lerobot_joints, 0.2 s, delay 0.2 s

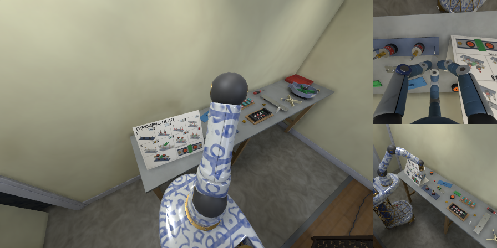R joints 39 29 -4 102 3 49 -101, 405 -305 180, 0 1 -100, 54 84 0, 13, tips 0 -15 146, 12 6 146, -12 7 146. Torso joints 580. Base. Camera 10 113 804, 59 -32 -74, -48 -88 0
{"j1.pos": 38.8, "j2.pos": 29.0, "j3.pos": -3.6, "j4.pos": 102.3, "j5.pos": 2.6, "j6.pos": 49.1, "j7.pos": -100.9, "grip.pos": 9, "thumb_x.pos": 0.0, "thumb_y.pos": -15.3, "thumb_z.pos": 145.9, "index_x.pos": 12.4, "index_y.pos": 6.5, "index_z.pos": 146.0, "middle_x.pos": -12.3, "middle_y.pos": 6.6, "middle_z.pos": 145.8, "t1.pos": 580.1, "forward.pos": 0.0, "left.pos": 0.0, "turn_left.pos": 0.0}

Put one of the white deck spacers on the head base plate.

{"j1.pos": 39.2, "j2.pos": 32.6, "j3.pos": -3.1, "j4.pos": 104.0, "j5.pos": 2.9, "j6.pos": 43.4, "j7.pos": -101.1, "grip.pos": 0, "thumb_x.pos": 0.0, "thumb_y.pos": -7.3, "thumb_z.pos": 142.0, "index_x.pos": 2.9, "index_y.pos": 0.0, "index_z.pos": 140.9, "middle_x.pos": -2.4, "middle_y.pos": 1.1, "middle_z.pos": 140.2, "t1.pos": 580.2, "forward.pos": 0.0, "left.pos": -0.1, "turn_left.pos": 0.0}
